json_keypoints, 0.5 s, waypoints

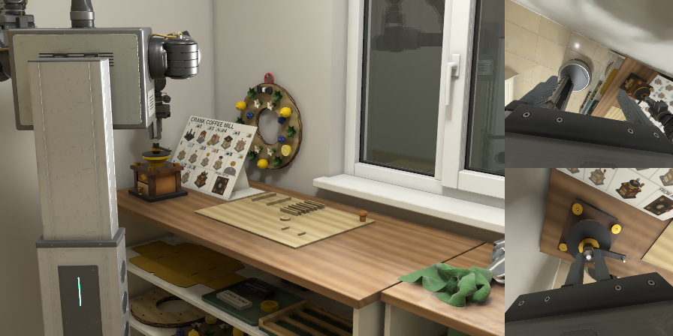R 646 -99 233, 0 0 -100, -24 -97 0, 19. L 407 308 564, -1 0 -100, 79 -61 -1, 110. Base. Camera -1752 -443 666, 97 -1 -23, -1 -100 -1
{"right": {"points": [645.5, -99.1, 353.1, 650.8, -80.3, 233.1, 641.3, -117.8, 233.0]}, "left": {"points": [407.7, 307.3, 683.7, 458.0, 267.8, 563.1, 355.4, 347.7, 564.2]}, "base": [0.0, 0.0, 0.000]}

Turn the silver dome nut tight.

{"right": {"points": [646.7, -100.3, 346.8, 656.7, -99.1, 226.8, 636.8, -101.7, 226.8]}, "left": {"points": [410.2, 307.0, 683.3, 460.4, 267.5, 562.7, 357.8, 347.4, 564.0]}}
